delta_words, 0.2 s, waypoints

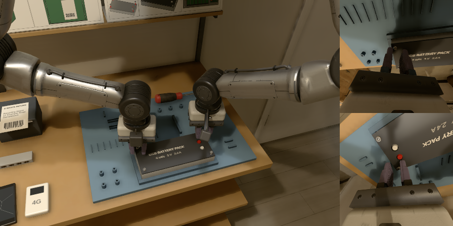R 125 615 562, 0 100 0, -100 0 -5, 20. L -62 616 498, 0 100 0, 100 0 2, 20. Base. Camera 688, 3 69 72, 100 -4 0

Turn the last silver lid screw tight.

R right 2 near 6 ccw 27 L right 2 near 6 ccw 27 B500500500
